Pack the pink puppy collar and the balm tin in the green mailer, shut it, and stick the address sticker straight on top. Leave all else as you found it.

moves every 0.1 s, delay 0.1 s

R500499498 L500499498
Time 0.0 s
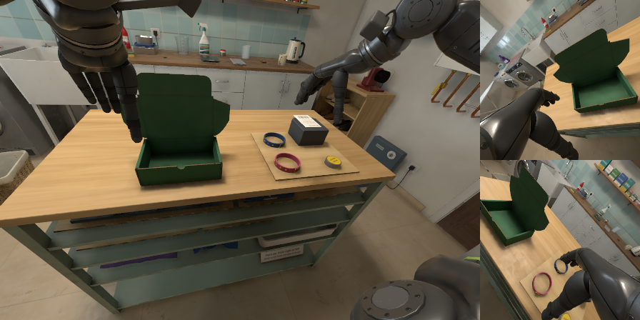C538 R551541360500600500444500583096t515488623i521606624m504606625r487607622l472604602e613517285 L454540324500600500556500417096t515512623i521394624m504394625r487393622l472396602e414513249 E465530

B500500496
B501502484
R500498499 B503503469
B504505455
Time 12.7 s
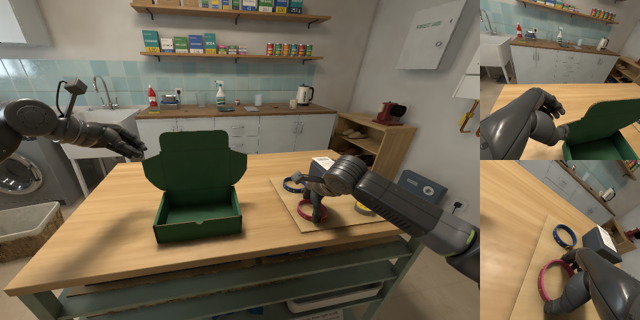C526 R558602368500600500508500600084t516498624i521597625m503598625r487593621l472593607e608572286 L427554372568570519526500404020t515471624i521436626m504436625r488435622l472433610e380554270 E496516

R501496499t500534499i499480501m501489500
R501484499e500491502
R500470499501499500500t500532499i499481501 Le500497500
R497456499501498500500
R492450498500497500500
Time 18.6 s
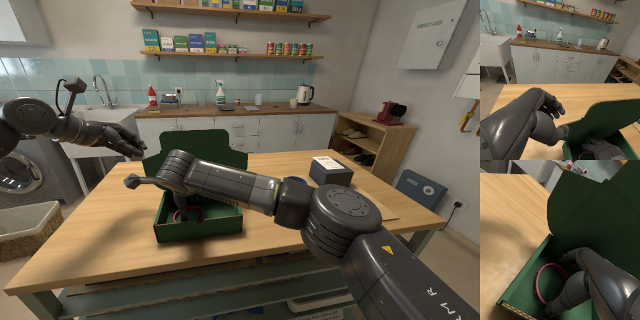C526 R459592359500600501482500598096t515491624i521602625m504603625r487603621l472601604e538552305 L428553372569570519526500404020t515471624i521436626m504436625r488435622l472433610e381552269 E496516

R516459500e510468497
R531466502e525476500
R545481503
R553493503t500504500i500496500m500497500r500496500l500497501
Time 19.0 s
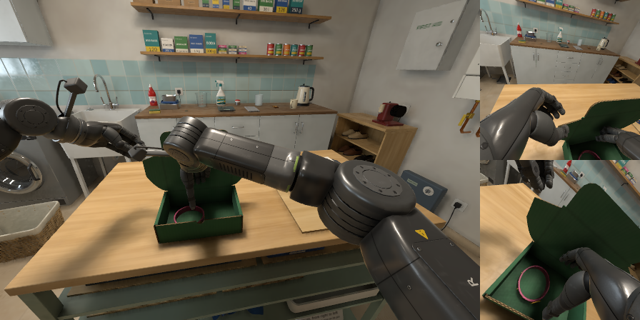C526 R471578360500600501482499598096t515491624i521602625m504603625r487603621l472601604e549543305 L428554372569570519526500404020t515471624i521436626m504436625r488435622l472433610e381553270 E496516

R556498504t500510500i500494500m500491500r500491500l500495502
R555498504t500506500i500495500m500489500r500494500l500495502
R555498503t500505500i500495500m500495500r500494500l499498501e547503494
R555498503i500499500l499501500e545502491
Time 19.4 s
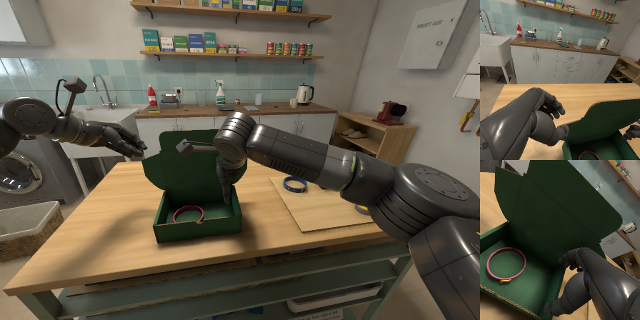C526 R498578362500600501482499598079t515499624i521594625m504593625r487594621l473592608e571544304 L427553372569570519526500404020t515471624i521436626m504436625r488435622l472433610e381553269 E496516

R556498504t500510501i500495501m500499500e543503489
R556499504t500502500i500498500m500498500
R555499504t500506500i500497500
R555498503t501512500i500494500m500496500
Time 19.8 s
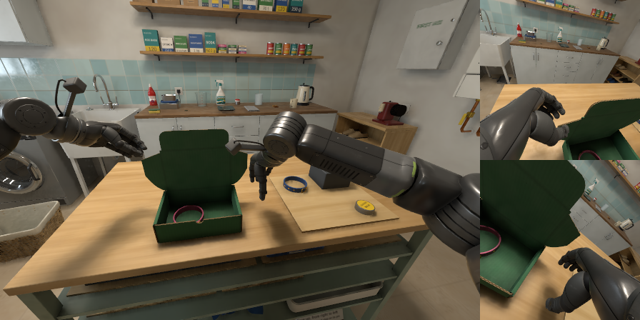C526 R519577363500600501482499598072t515505625i521591626m504592625r487592621l472593608e589546298 L427553372569570519526500404020t515471624i521436626m504436625r488435622l472433610e380553269 E496516

R556498503t500498500i499500500m500499500e535506482
R555498504t500493500i500502500e531502481
R555498504
R555498503m500501500
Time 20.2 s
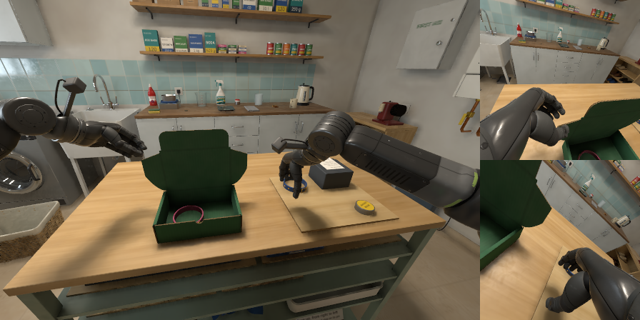C526 R546577366500600501482499598073t515503625i521591626m504591625r487592621l472593608e604549290 L427554372569570519526500404020t515471624i521436626m504436625r488435622l472433610e380553270 E496516

R555499504
R555498504
R555498504
R555498503e516502484
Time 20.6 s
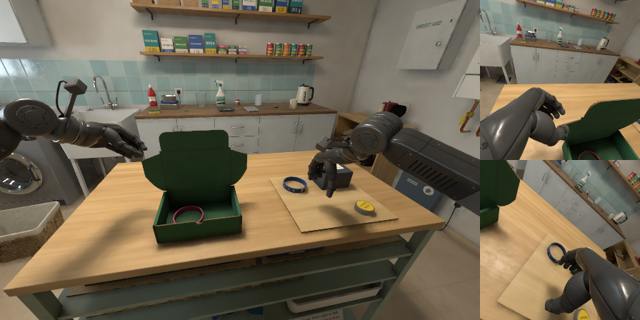C526 R567577368500600501482500598074t515502625i521591626m504591625r487592621l472593608e614552281 L427554372568570519526500404020t515471624i521436626m504436625r488435622l472433610e380553270 E496516

R555498503e514502485
R555498504e511502487
R554499504
R552502503
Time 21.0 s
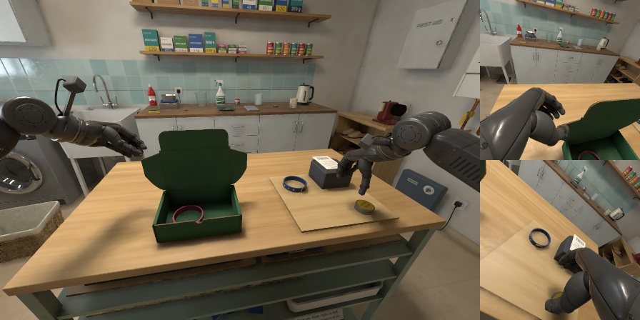C526 R593577370500600500482500598074t515502625i521591626m504591625r487592621l472593608e619553275 L427553372568570519526500404020t515471624i521436626m504436625r488435622l472433610e380553270 E496516

R540518502
R527533502
R513535500
R503527499
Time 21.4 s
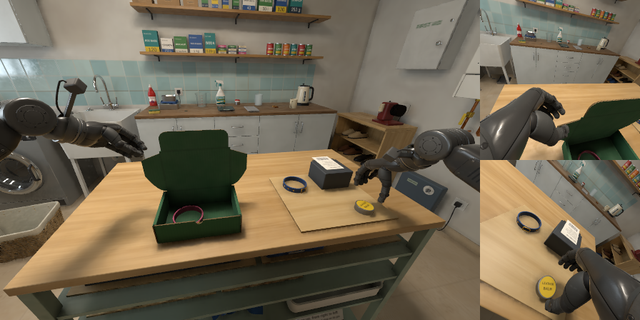C526 R603589371500600500482500598074t515502625i521591626m504591625r487592621l472593608e622558272 L427554372568571519526500404020t515471624i521436626m504436625r488435622l472433610e380553270 E496516

R499513499
hold
R499499499
hold
hold
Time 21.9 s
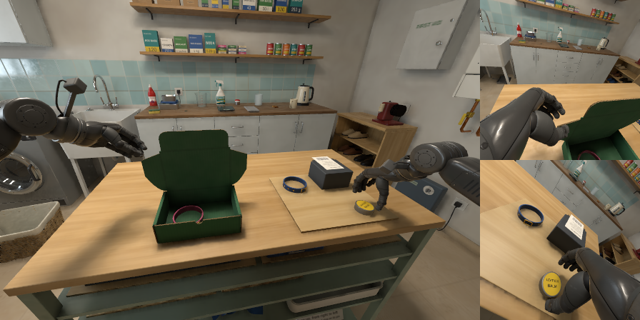C526 R603592371500600500482500598074t515502625i521591626m504591625r487592621l472593608e622559271 L427553372568571519526500404020t515471624i521436626m504436625r488435622l472433610e380553270 E496516

hold
R498498499
hold
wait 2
R500505499
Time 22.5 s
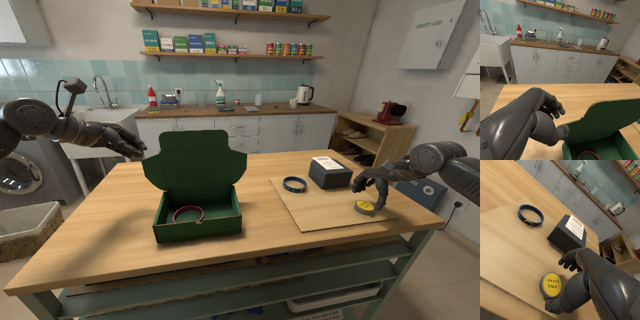C526 R603592371500600500482500598074t515502625i521591626m504591625r487592621l472593608e622559271 L427553372568571519526500404020t515471624i521436626m504436625r488435622l472433610e380553270 E496516

R500513499
R500516499
R500514499e501501499
R500510498
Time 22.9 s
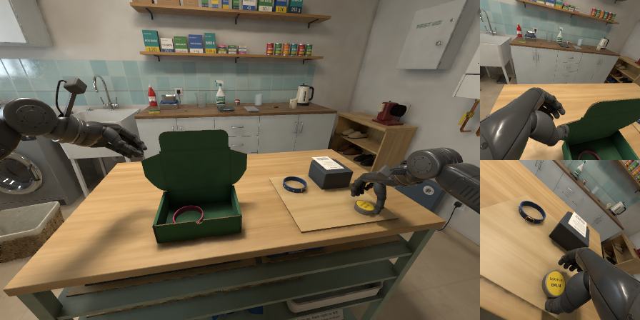C526 R603599371500600500482500598074t515502625i521591626m504591625r487592621l472593608e623560271 L427553372568571519526500404020t515471624i521436626m504436625r488435622l472433610e380553270 E496516

R500507498
R500503499
hold
hold
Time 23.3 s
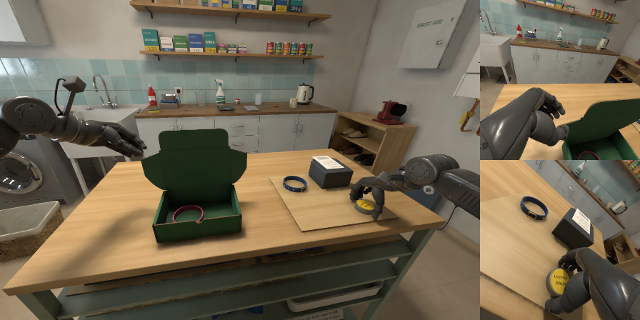C526 R603601370500600501482500598074t515502625i521591626m504591625r487592621l472593608e623561270 L427553372568571519526500404020t515471624i521436626m504436625r488435622l472433610e380552270 E496516

R499499499t500501500i500499500m500497500r500497500l500497501
Rt500507500i500493500m500492500r500491500l500492501
Rt500510500i500489500m500488500r500487500l500489501
R500499499t500510500i500490500m500488500r500488500l500487500
Rt500510500i500489500m500493500r500495500l500495500
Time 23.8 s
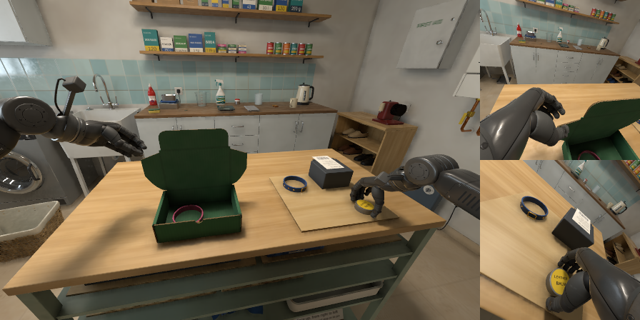C526 R603601370500600501482500598057t515510625i521583626m504581625r487581621l472583609e623561270 L427553372568571519526500404020t515471624i521436626m504436625r488435622l472433610e380552270 E496516

Rt500509500i500495500m500495500r500495500l500496500
Rt500497500i500495500m501500500
Rt501510499i500494499m500496499r500495500l500496500
Rt501523496i499488498m500493498
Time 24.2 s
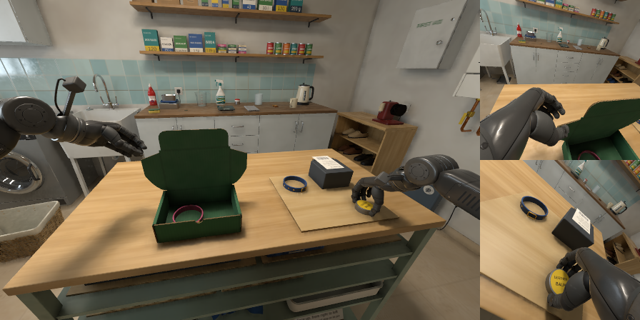C526 R603601370500600501482500598051t515511625i521576626m504578626r487575621l472577609e623561270 L427553372568571519526500404020t515471624i521436626m504436625r488435622l472433610e380552270 E496516

Rt502534491i499484496m500491497
Rt502532492
Rt502533491i499480495m501486497r500496500l500496500
Rt502532492i499478495
